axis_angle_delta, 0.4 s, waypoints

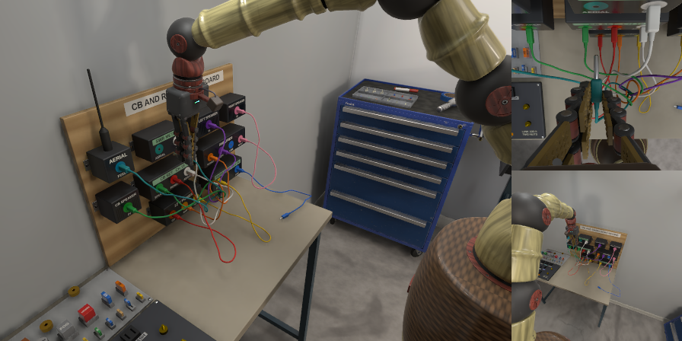R 738 277 344, 13 1 -99, 14 -99 1, 12. Camera 138 736 743, 55 -66 -52, -77 -64 1

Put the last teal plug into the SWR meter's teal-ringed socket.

position: 4.4 0.4 -0.4; rotation: 0.46 -0.77 -0.44 0.8; gripper: 0.0
